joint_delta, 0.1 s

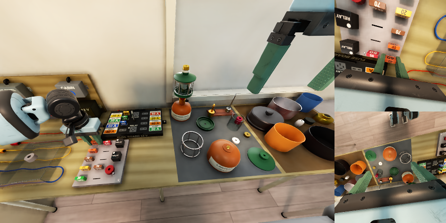R joints 8 135 59 111 -41 97 -124, 365 -231 362, 0 0 -100, 0 100 0, 110. L joints 120 55 -96 108 89 -84 53, 493 277 42, 0 -1 -100, 0 100 -1, 28. Torso joints 372. Base. Camera 210 -7 459, 73 -6 -68, -8 -100 0

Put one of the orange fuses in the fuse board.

L533490514493532466501472 B500500500
